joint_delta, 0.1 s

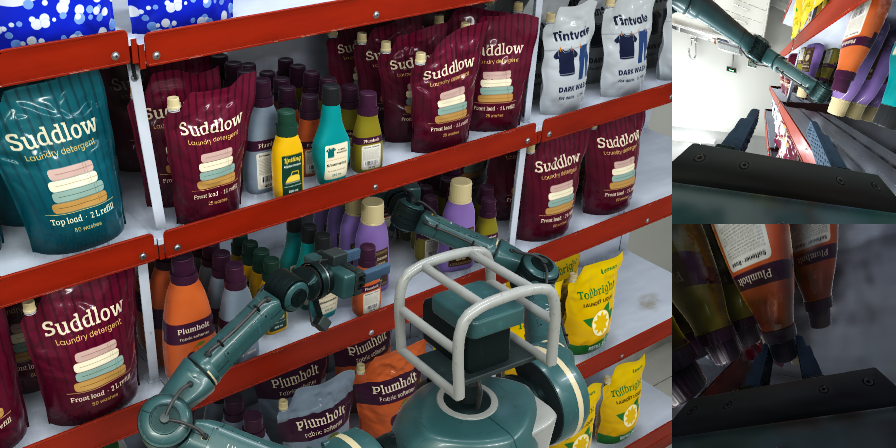R joints 104 42 -82 79 20 -65 68, 712 -339 1205, 92 -39 -5, 39 92 0, 32. L joints 113 46 -69 117 121 -31 3, 349 -28 1257, 17 -98 -13, 99 17 -1, 67. Torso joints 283. Base. Camera -830 854 2121, 73 -50 -47, -56 -83 0

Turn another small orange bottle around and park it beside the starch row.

R506532521535561571448469 L500500500501500500500500
